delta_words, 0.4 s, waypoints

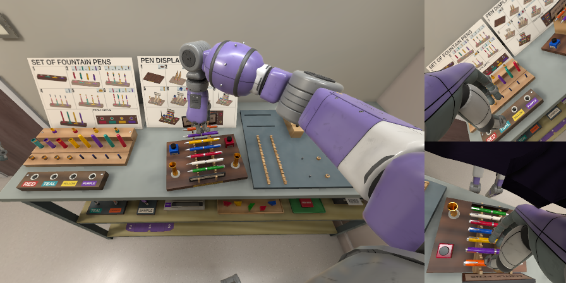R -20 418 436, 16 91 37, -23 40 -89, 23, tips 15 27 125, 24 65 125, 6 66 125, -10 41 64. L -501 323 206, 0 100 0, -16 0 -99, 28, tips 15 -25 124, 24 -68 125, 6 -68 125, -10 -40 66. Base. Head -21 50. Camera 590, 0 77 64, 100 0 0

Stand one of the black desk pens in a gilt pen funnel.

R right 50 up 13 away 9 tipnear 6 cw 50 tipright 1 open 1t500499500i500501500m500501500r500500501 L right 0t500500500i500500499m500500500r500500500 E500500
